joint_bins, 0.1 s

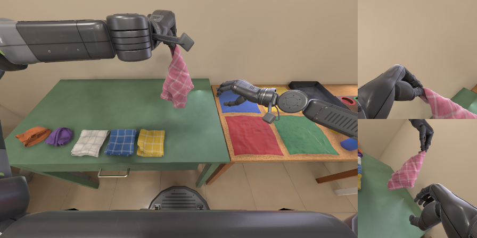R joints 71 75 -81 117 112 -13 -33, 466 -190 1042, 37 44 -82, 53 62 57, 34, tips 15 22 124, 21 71 126, 4 72 126, -12 72 122, -28 73 109. L joints 113 33 -94 116 34 -67 85, 535 20 1237, 62 -17 -77, -74 20 -64, 0, tips 15 -41 126, 21 -53 126, 4 -48 125, -12 -46 121, -28 -49 109. Torso joints 332. Base. Head 0 52. Camera 75 -2 1416, 60 0 -80, 0 -100 0

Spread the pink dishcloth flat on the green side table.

128 128 128 128 128 128 128 91 128 128 128 128 128 128 128 128 128 128 128 128 128 128 128 128 128 128 128 128 128 128 0 128 128 128 128 128 128 128 128 128 128 128 128 128 128 128 128 128 128 128 128 128
